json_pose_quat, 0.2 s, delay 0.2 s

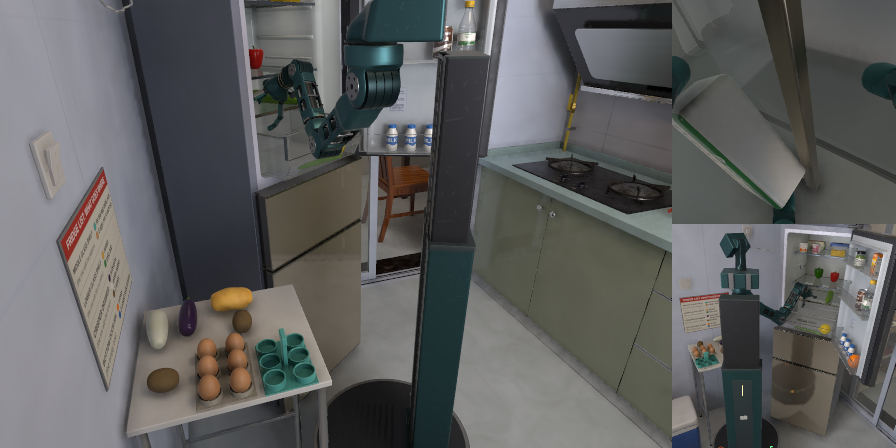R 515 -446 1248, 67 1 -74, -34 89 -31, 126, tips 0 -73 152, 55 32 153, -66 38 152. Base. Camera 16 1031 1529, 14 -90 -42, -99 -14 -2
{"arm": {"position": [0.515, -0.446, 1.248], "rotation": [0.352, -0.222, 0.906, -0.082], "gripper": 0.126, "thumb": [0.000, -0.073, 0.152], "index": [0.055, 0.032, 0.153], "middle": [-0.066, 0.038, 0.152]}, "base": [0.000, 0.000, 0.000]}

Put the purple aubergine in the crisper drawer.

{"arm": {"position": [0.508, -0.446, 1.255], "gripper": 0.125, "thumb": [0.000, -0.072, 0.152], "index": [0.061, 0.035, 0.153], "middle": [-0.061, 0.035, 0.152]}}
